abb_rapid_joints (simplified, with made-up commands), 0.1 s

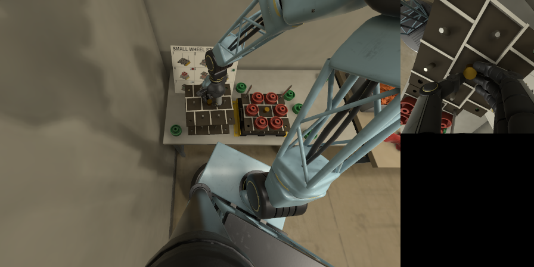R joints -33 20 16 128 -9 33 -4, 398 361 203, 0 1 -100, 51 86 1, 15, tips 0 -15 174, 30 21 175, 0 23 176, -30 32 177. Torso joints 565. Base. Camera -12 228 868, 29 15 -95, 45 -89 0
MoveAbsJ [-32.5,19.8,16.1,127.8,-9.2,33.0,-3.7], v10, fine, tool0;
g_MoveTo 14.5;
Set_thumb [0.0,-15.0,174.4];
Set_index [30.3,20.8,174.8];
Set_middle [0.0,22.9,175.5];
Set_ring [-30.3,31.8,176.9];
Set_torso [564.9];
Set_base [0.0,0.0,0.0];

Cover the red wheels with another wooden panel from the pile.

MoveAbsJ [-29.2,14.6,17.7,126.3,-6.0,40.0,-7.7], v400, fine, tool0;
g_MoveTo 0.0;
Set_thumb [0.0,-1.0,168.3];
Set_index [30.3,9.0,170.8];
Set_middle [0.0,11.2,171.4];
Set_ring [-30.3,31.6,176.8];
Set_base [-0.1,0.0,0.0];
